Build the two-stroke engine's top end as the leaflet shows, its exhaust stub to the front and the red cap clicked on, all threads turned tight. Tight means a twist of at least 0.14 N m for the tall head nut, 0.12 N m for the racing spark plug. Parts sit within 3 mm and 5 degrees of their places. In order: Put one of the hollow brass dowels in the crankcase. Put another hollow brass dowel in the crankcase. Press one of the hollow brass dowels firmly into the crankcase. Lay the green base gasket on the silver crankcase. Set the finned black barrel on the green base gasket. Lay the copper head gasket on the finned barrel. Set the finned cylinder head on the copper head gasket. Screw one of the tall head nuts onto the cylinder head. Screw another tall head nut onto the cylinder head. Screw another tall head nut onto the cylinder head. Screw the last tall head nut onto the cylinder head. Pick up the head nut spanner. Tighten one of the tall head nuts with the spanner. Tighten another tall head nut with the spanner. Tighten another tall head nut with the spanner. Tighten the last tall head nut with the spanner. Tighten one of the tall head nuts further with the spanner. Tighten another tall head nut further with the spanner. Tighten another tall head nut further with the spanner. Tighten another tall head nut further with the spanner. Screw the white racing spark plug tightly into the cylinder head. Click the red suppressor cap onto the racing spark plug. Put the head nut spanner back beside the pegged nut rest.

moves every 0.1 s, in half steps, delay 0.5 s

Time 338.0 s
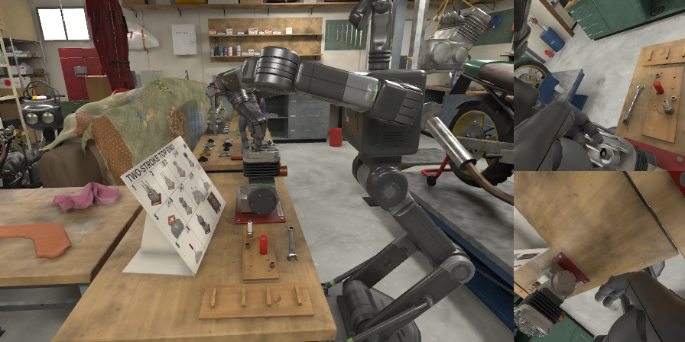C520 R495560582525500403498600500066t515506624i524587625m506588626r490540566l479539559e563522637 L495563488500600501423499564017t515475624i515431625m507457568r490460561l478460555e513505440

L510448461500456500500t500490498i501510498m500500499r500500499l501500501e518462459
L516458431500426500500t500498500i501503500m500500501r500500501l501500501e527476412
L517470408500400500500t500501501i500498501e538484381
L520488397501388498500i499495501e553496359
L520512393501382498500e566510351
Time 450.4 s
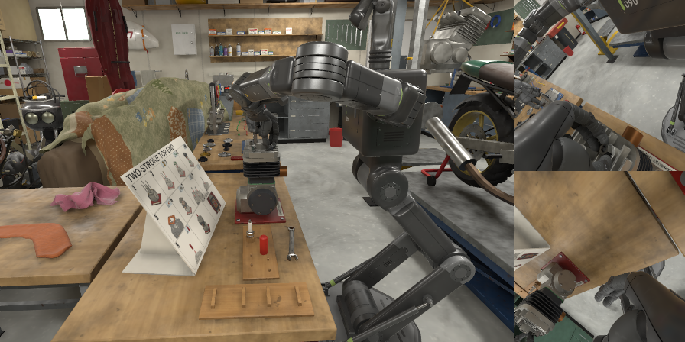C520 R496559582525500403498600500066t515506624i524587625m506588626r490540566l479539559e563523637 L509563489504600509458510410009t515463622i523439624m506440623r490460564l479460558e530505399

Lm500506498r500499497l500499498
Lt507478490i497518493m500507498l500499498
L506500495500504500500l500499498
L508500496500520500500t507477489i498519492m500507497r499499499
L507500497498540499500i498520492m499508496r499499499l500499499e473504532
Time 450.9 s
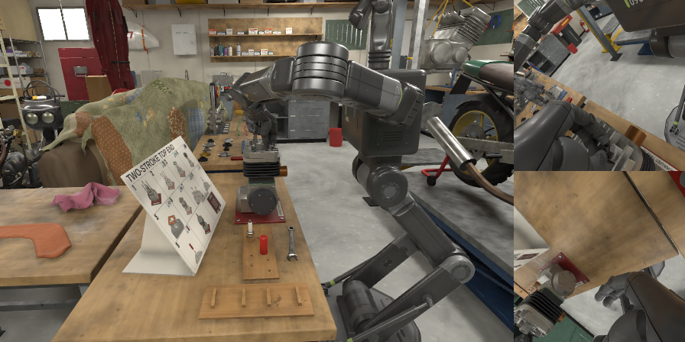C520 R495560582525500403498600500066t515506624i524587625m506588626r490540566l479539559e563523637 L508563490504600509460510409000t512457621i523441624m505449620r490460560l479460554e531505398

L507500497497556501500
L507500497497560501500
L509500494500544500500t505475487i495521491r500499499
L508500488500524500500t505478489i495517493m500509496
L503500485500508500500
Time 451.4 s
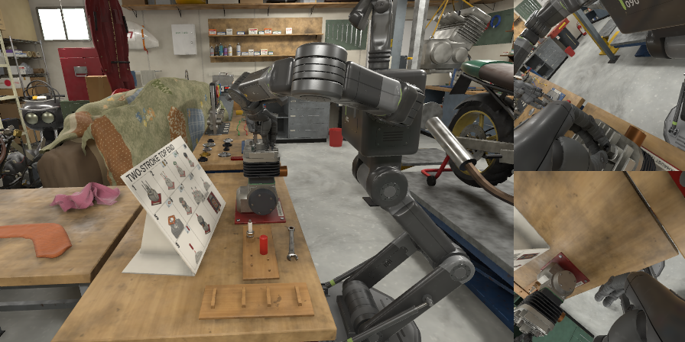C520 R495560582525500403498600500066t515506624i524587625m506588626r490540566l479539559e563523637 L508563490504600509454510412000t513457622i521442625m506450621r490458557l478459552e530506398

Li498517493
Lt501513506i502499500m503494504r500502510l501503508
L503500492t501522506i502495500m502487504
L499498497502502501500t500524506i502493500m502485503
L499498497t500527506
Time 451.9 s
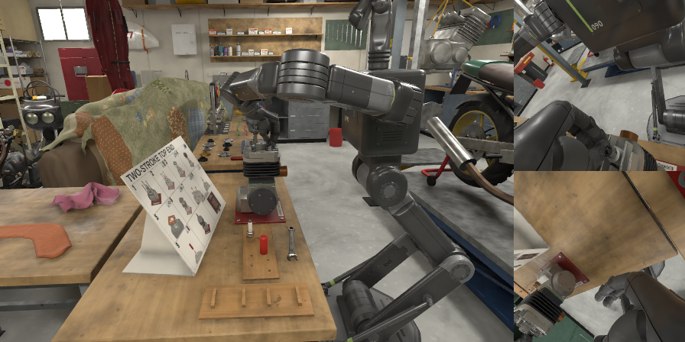C520 R496560583525500403498600499066t515506624i524587625m506588626r490540566l479539559e563523637 L509563491506600507429509431000t515447618i522444625m504451621r490457556l478458551e524508406

L498500496502500501500t501525506l500500501
L501498498i500498500m501497500
L502492501t500501500
L503480499500502500500t500497499e503484502
L505462493500504500500e503484502
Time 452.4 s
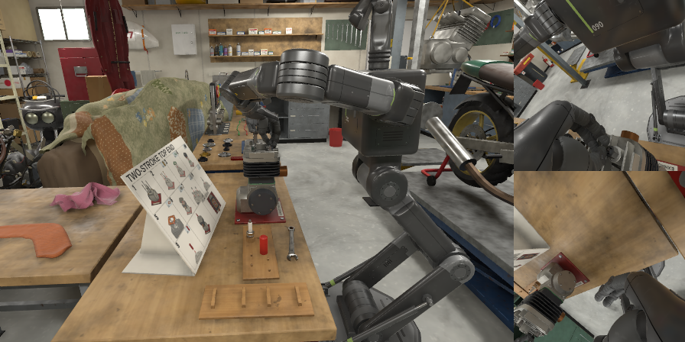C520 R495560582525500403498600500066t515506624i524587625m506588626r490540566l479539559e563523637 L509562491506600508428510431006t513459622i523437626m505439625r490459565l479461559e524508407

L510452471499520502500e505498493
L520458439497542505500
L529488408495558507500
L535524396495562507500
L536558394498556503500e525526456
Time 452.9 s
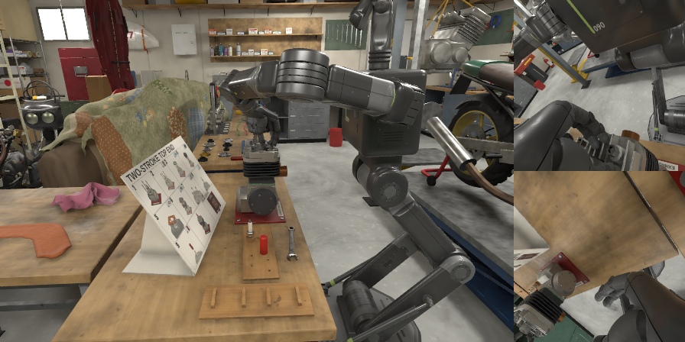C520 R495560582525500403498600500066t515506624i524587625m506588626r490540566l479539559e562523637 L508561491506599508428510431024t515473624i524435626m507434625r490459566l479461560e524507407

L536584398496550502500
L533596402496544502500e527534458
L533600406497540501500e528532459
L533600409499538502500
L530604417499536502500
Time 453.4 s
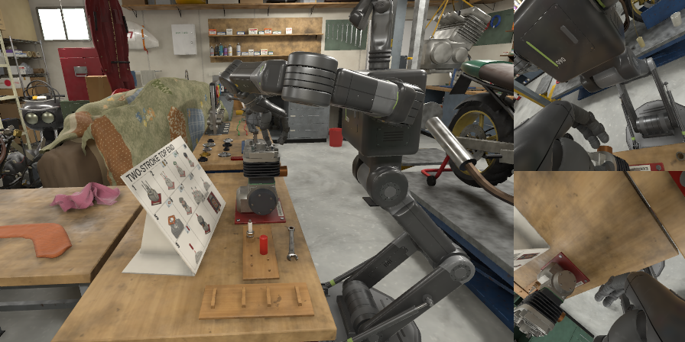C520 R495559582525500403498600500066t515506624i524587625m506588626r490540566l479539559e563523637 L514558474504600504408505461023t515472624i524435626m507434625r490459566l479461560e527509402

L525606432499530502500
L517610451499520502500e507542490
L511610474499510502500e496546502
L505608489e492554509
L502600497500502500500e488556514
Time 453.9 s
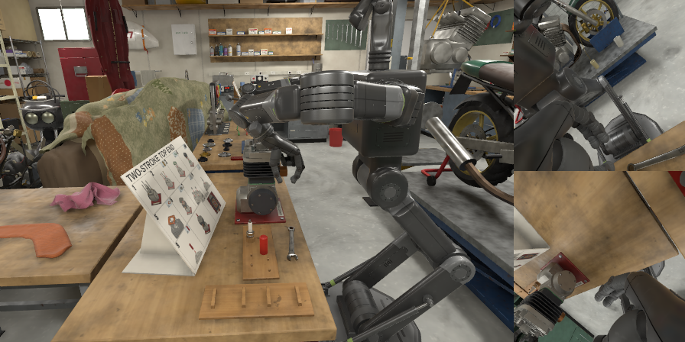C520 R495560582525500403498600500066t515506624i524587625m506588626r490540566l479539559e563523637 L521581452503600501400503495023t515472624i524435626m507434625r490459566l479461560e533517392

L500582500e487540515
L500554500e493528510
L501526498e497512505
hold
hold
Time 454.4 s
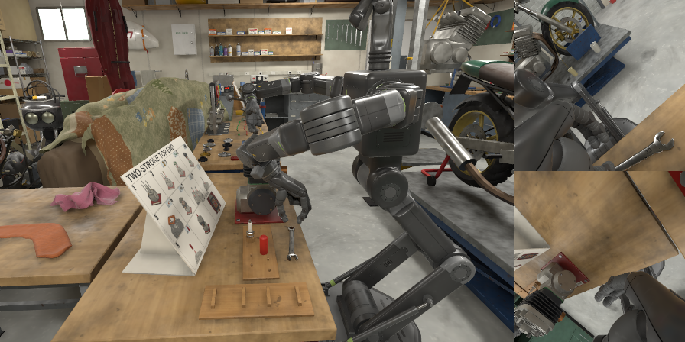C520 R495559582525500403498600500066t515506624i524587625m506588626r490540566l479539559e563523637 L524607443503600500400503507023t515472624i524435626m507434625r490459566l479461560e535528389

hold
hold
hold
L502498501
L502496501
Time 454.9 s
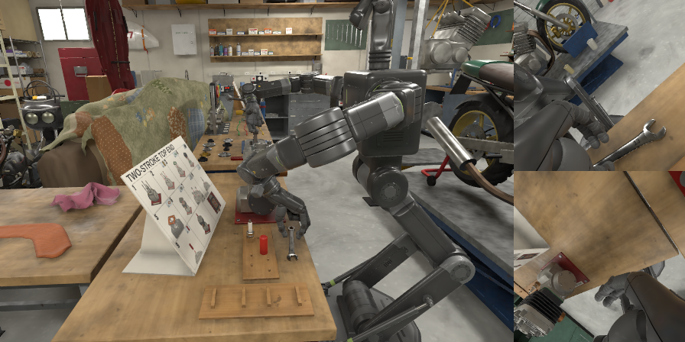C520 R495560582525500403498600500066t515506624i524587625m506588626r490540566l479539559e563523637 L524617443503600500400503508023t515472624i524435626m507434625r490459566l479461560e533535392

hold
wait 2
L502516497498498499500t500501500i500499500m500499500
L503532495499498497500
L503536495i500499500
L502526497
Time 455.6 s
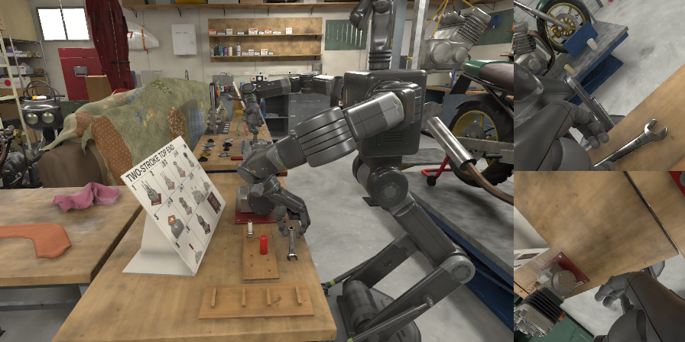C520 R495559582525500403498600500066t515506624i524587625m506588626r490540566l479539559e563523637 L524616444503600500400503508023t515472624i524435626m507434625r490459566l479461560e533534392

L501514498
hold
L503506499498500499500
Lt499501501
hold
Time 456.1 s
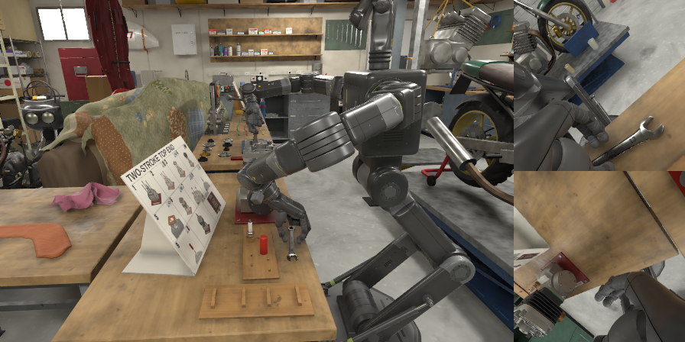C520 R495559582525500403498600500066t515506624i524587625m506588626r490540566l479539559e563523637 L524621443504600500400504507025t515473624i524434626m507433625r490459566l479461560e533537393

hold
L504504498t499497500i500506500m500505500
Lt499496500
Li500506500m500505500
Lt499495500i500506500m500505500
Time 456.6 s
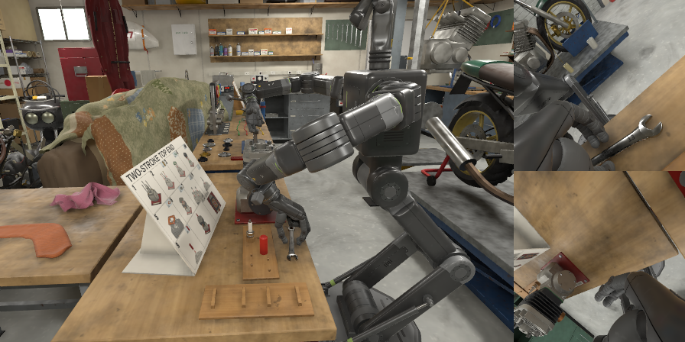C520 R496560582525500403498600500066t515506624i524587625m506588626r490540566l479539559e563523637 L524622443503600499400503507024t516472624i524434626m507433625r490459566l479461560e532538393

Lt499494500i500506500m500505500
Lt499494500i500506500m500505500
Lt499492499i500507499m500505500
Lt499491499m500505500
Lt500495499i500502500
Lt500489497i499504499m499502499r500500499l500500499
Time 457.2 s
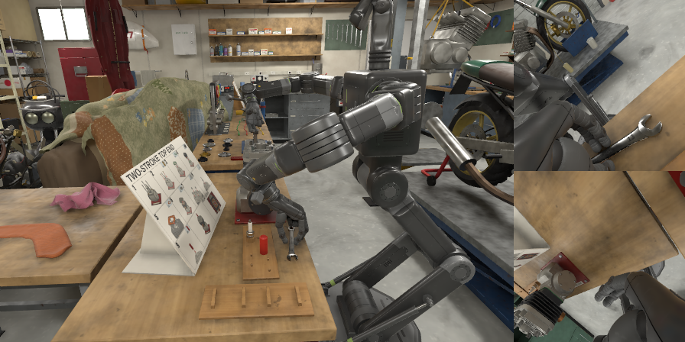C520 R495560582525500403498600500066t515506624i524587625m506588626r490540566l479539559e563523637 L524622443503600499400503507015t516471625i524442626m507441625r490459566l479461560e532537393

Lt500488496m499502498r500500498l500499498
Lr500500497l501500497
Li499503498r500500497l501499498
Ll500499498
hold
L504504498t501496499i499502500m500501500
L506502499t500501500i500499501m500501500r500500501l500501501
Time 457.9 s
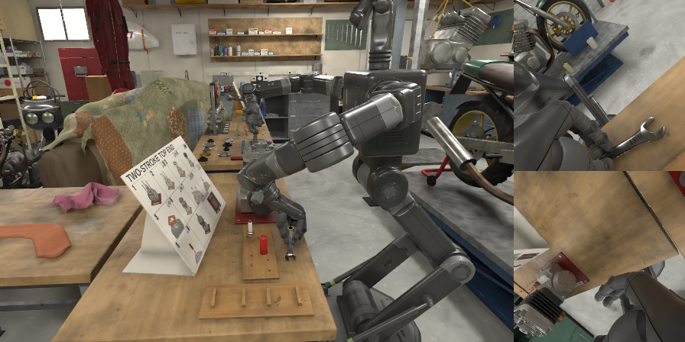C520 R495559582525500403498600500066t515506624i524587625m506588626r490540566l479539559e563523637 L524621443503600499400503507006t515468625i524448626m506446625r490459565l478461559e532537393

Lt500502500i500498500m500499500
L504502498t500502500i501497500m500497500
Lt500502500i501496500m500496500l501500500
L503500499t500503500i500496500m500496500
Lt500508500i500487500m500490500r500500501l501500501
Lt500512500i500486501m500488501r500500502l500500502
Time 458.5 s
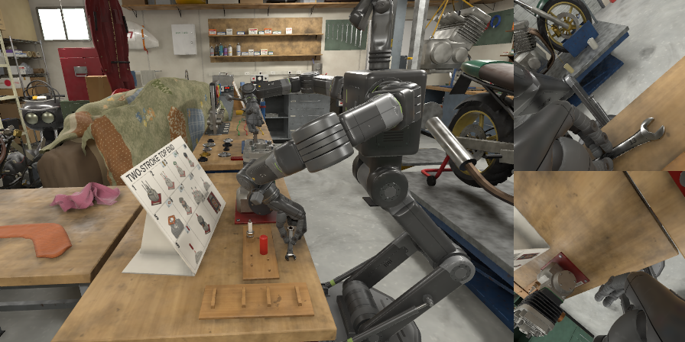C520 R495559582525500403498600500066t515506624i524587625m506588626r490540566l479539559e563523637 L524621443504600499400504507005t515468625i524449625m506447625r490460562l478460556e532537393

L501500498t500511499i500489500r500500502
Lt500509500r500500502
Lm500498500l500500501
hold
L501496498502500501500t501507500i500495500m500494500
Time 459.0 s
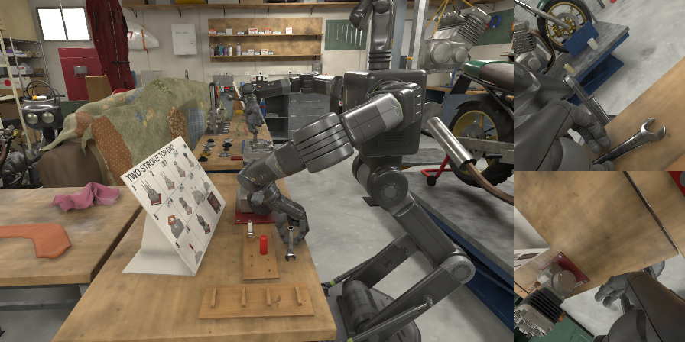C520 R495559582525500403498600500066t515506624i524587625m506588626r490540566l479539559e563523637 L524622443504600499400504507020t515473624i524438625m506438625r490460564l479461557e532538393

L498492499501500503500
L498484499501500506500t500507500i500493500m500493500
L498480499500500507500t500502500i500494500m500494500
L499482497501500506500t500498500
Lt500496500
